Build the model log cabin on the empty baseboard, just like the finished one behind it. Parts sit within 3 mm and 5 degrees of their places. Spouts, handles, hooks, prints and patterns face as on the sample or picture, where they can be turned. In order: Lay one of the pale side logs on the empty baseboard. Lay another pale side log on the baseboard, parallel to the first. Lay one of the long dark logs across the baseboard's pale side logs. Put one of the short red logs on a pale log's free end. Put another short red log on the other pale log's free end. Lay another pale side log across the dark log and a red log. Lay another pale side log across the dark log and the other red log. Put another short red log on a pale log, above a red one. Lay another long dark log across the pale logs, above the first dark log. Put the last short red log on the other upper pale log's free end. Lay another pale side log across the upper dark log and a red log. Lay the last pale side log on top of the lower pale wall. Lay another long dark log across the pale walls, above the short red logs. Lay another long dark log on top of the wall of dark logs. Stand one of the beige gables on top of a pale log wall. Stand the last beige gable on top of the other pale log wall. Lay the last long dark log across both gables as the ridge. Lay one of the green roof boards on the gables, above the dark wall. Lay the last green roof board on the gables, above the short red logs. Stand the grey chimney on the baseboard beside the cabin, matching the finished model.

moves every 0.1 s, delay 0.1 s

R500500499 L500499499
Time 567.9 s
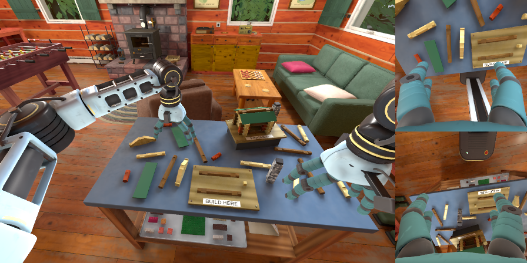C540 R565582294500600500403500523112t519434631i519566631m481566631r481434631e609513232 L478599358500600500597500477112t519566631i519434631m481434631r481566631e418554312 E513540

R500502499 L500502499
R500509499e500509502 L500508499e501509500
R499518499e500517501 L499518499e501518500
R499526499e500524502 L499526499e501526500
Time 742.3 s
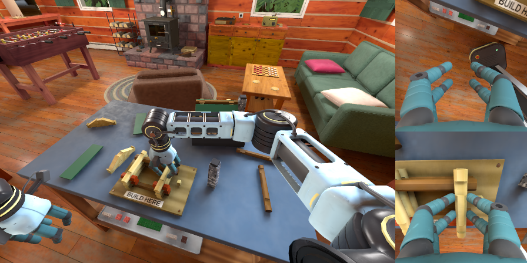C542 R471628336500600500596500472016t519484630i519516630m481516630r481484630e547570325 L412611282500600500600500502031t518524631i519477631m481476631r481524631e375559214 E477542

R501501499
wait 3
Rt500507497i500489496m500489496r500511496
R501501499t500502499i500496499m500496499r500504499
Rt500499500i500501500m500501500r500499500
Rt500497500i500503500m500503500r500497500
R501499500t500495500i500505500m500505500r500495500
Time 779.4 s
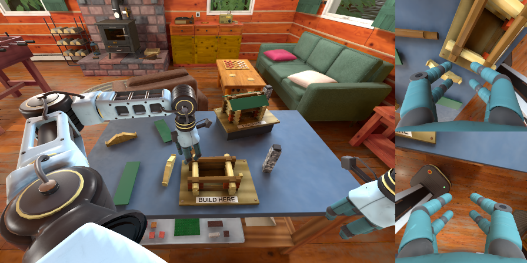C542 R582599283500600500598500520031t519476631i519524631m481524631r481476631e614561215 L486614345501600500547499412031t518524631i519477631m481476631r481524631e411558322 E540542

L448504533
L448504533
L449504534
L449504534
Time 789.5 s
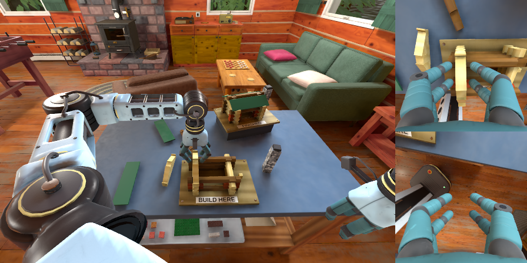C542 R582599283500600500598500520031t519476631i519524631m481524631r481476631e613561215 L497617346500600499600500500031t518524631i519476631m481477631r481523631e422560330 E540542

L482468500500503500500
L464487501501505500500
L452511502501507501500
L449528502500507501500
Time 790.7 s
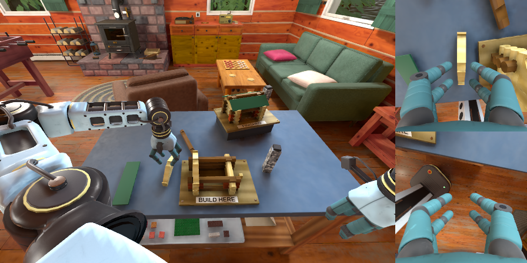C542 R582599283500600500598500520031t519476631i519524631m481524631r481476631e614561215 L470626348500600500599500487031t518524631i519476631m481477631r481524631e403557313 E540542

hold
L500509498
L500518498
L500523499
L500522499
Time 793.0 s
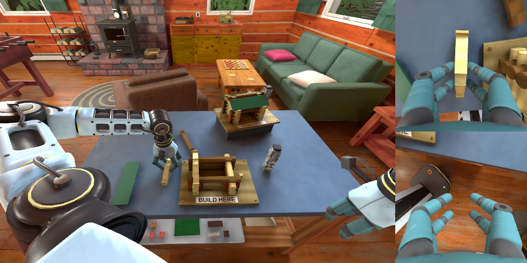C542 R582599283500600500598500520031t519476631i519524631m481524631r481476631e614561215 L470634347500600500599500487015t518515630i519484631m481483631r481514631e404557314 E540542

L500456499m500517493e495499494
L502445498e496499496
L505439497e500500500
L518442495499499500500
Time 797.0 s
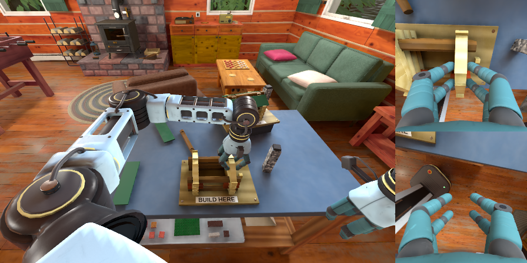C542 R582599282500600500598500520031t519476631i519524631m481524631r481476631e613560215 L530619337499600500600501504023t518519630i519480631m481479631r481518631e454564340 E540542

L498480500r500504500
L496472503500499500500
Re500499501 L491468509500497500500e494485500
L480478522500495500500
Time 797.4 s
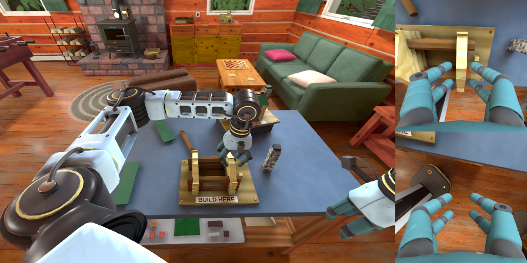C542 R582599282500600500598500520031t519476631i519524631m481524631r481476631e613560215 L529611338499600500600501504031t518524631i519476631m481476631r481523631e452560340 E540542

L468493535500492500500
L461507543500491500500
L459513545500490500500
L460516544500490500500
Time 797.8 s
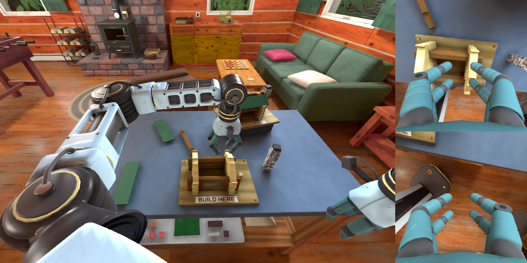C542 R582598282500600500598500520031t519476631i519524631m481524631r481476631e613560215 L518609351499600500599501514031t518524631i519476631m481476631r481523631e441560338 E540542

L461517544501490500500
L461518543501490500500
L461519543501490500500
L461520543501490500500
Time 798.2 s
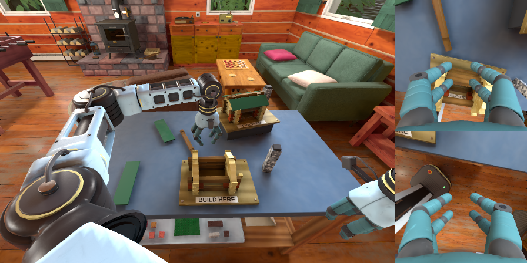C542 R582598283500600500598500520031t519476631i519524631m481524631r481476631e613560215 L504615367500600499596500526031t518524631i519476631m481476631r481523631e433561336 E540542

L462521542501490500500
L465522538501491500500
L470523533501493500500
L480523521501495500500
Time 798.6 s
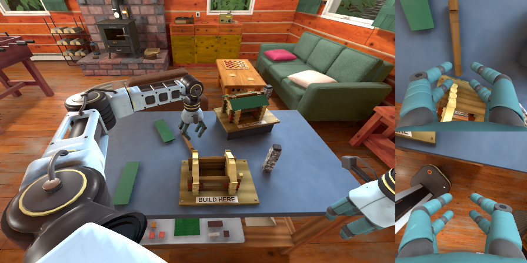C542 R582598282500600500598500520031t519476631i519524631m481524631r481476631e614560215 L491624382500600499593500537031t518524631i519476631m481476631r481523631e431563334 E540542

L490522511
L497515503
hold
hold
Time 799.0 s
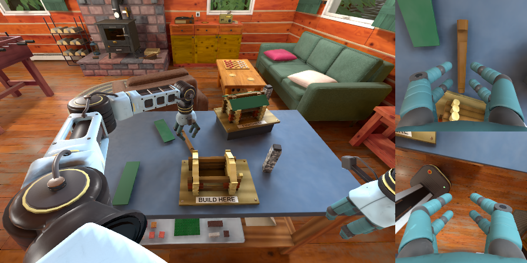C542 R582598282500600500598500520031t519476631i519524631m481524631r481476631e614560215 L487631387500600500591500540031t518524631i519476631m481476631r481523631e431565334 E540542

hold
L501508498e503499501
L501518498
L501523498
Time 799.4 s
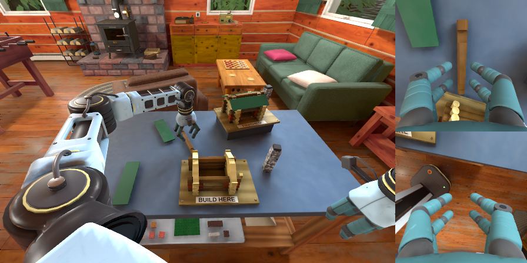C542 R582599283500600500598500520031t519476631i519524631m481524631r481476631e614560215 L487633387500600500591500540031t518524631i519476631m481476631r481523631e432565335 E540542

L501522498
L500517498
L500512499
L500507499
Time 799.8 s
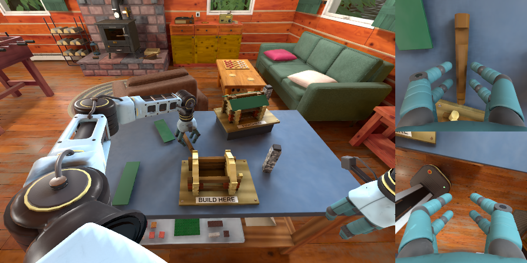C542 R582599282500600500598500520031t519476631i519524631m481524631r481476631e614560215 L487641386500600500591500540031t518524631i519476631m481476631r481523631e433567335 E540542

hold
hold
hold
Lt500496500i500505500m500504500r500495500
L500500498
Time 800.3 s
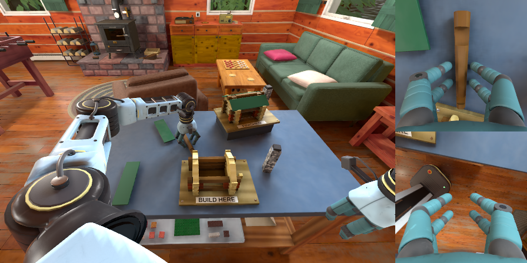C542 R582599282500600500598500520031t519476631i519524631m481524631r481476631e614560215 L487642387500600500591500540030t518523631i519477631m481477631r481523631e433567335 E540542

Lm500504500r500495500
Lt500496500i500504500m500504500r500495500
Li500504500m500504500r500495500
Lt500496500i500504500m500504500r500495500
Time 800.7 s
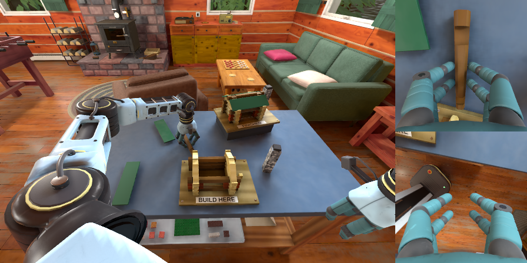C542 R582599282500600500598500520031t519476631i519524631m481524631r481476631e614560215 L487642386500600500591500540020t518518631i519482631m481481631r481517631e433568335 E540542

L499498499t500501500i500501500m500501500r500499499
L499496499t500497499i500507498m500507498r500493497
L500489499t500493497i500513495m500513495r500487494
L501480498t500490496i500516493m500516493r500483493
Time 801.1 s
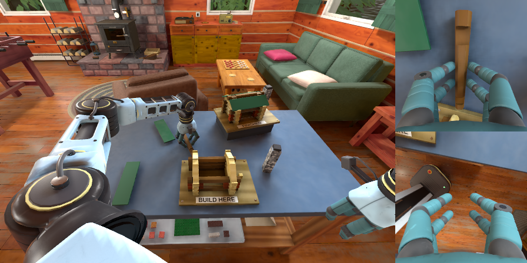C542 R582599282500600500598500520031t519476631i519524631m481524631r481476631e614560215 L487641386500600500591500540018t518517630i519483631m481482631r481516631e433567335 E540542

L502469496500498500500i500515494
L504461491500495500500t500491497m500515494
L509461482500489500500
L513465473500483501500
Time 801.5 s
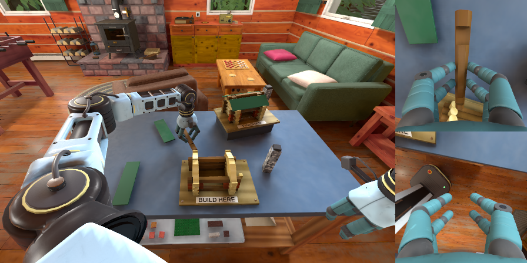C542 R582599282500600500598500520031t519476631i519524631m481524631r481476631e614560215 L488629384500600501589499546016t518517630i519484631m481483630r481516631e430564334 E540542

L517471468499479501500
L518475466499477500500
L518477465499477500500
L518479465500477500500
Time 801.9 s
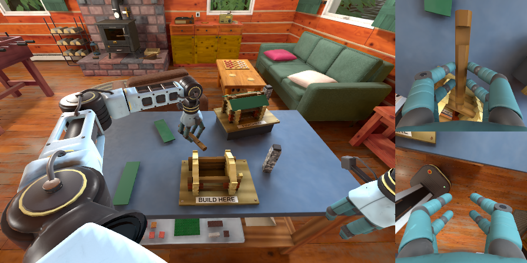C542 R582599283500600500598500520031t519476631i519524631m481524631r481476631e614560215 L494619373500600500573500568016t518517630i519484631m481483630r481516631e428562333 E540542

L518480465499477500500
L518480465499477500500
L518481465499477500500
L518481465499477500500
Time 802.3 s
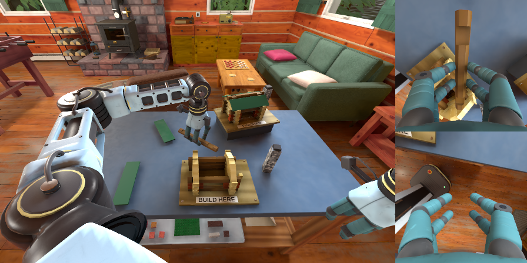C542 R582599283500600500598500520031t519476631i519524631m481524631r481476631e614560215 L501612361500600500551500586016t518517630i519484630m481483630r481516631e429561334 E540542

L518482465499477500500e510493505
L518482465499477500500
L518483465500477500500
L518484465500477500500
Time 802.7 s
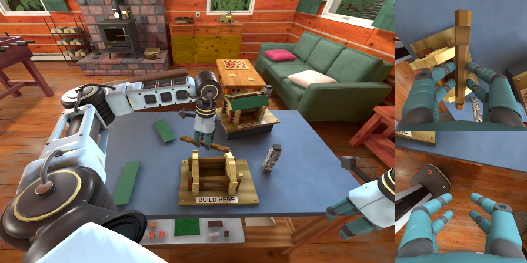C542 R582599283500600500598500520031t519476631i519524631m481524631r481476631e613560215 L507606348500600500525500597016t518517630i519484630m481483630r481516631e432558335 E540542

L516488468500479500500
L514493471499481500500
L510503479499487500500
L506511487499492499500
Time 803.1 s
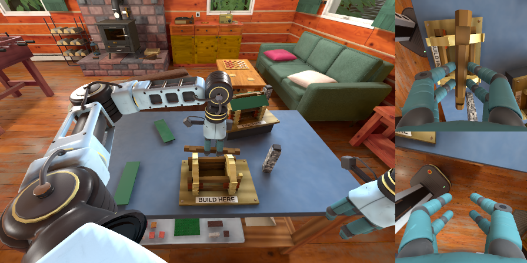C542 R582599283500600500598500520031t519476631i519524631m481524631r481476631e613560215 L512604338499600500501500600016t518517630i519484630m481483630r481516631e437558337 E540542

L503511494
L500506497
hold
hold
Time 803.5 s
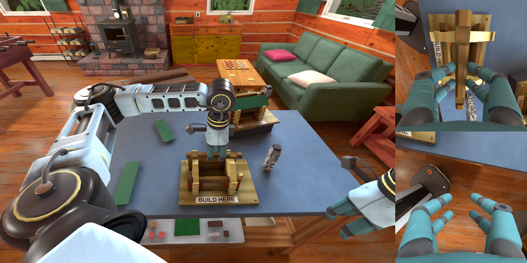C542 R582599283500600500598500520031t519476631i519524631m481524631r481476631e613560215 L513607337500600500498500600016t518517630i519484630m481483630r481516631e437559337 E540542

hold
L501505500499498501500
L502510501499497501500
L502514501
L500514500
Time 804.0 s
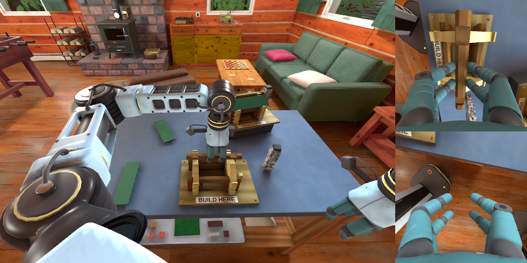C542 R582599283500600500598500520031t519476631i519524631m481524631r481476631e613560215 L514609337499600499496501600016t518517630i519484630m481483630r481516631e438560337 E540542

L500512499
L499510499
L500507499
L500505499
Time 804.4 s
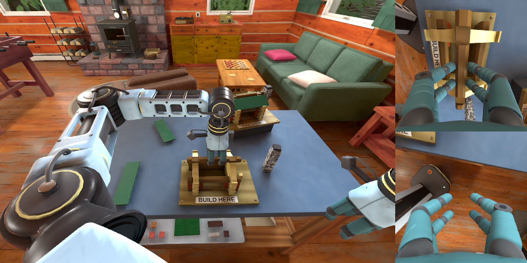C542 R582599283500600500598500520031t519476631i519524631m481524631r481476631e613560215 L514613338499600499496501600016t518517630i519484630m481483630r481516631e438561337 E540542

L500503499
hold
hold
hold
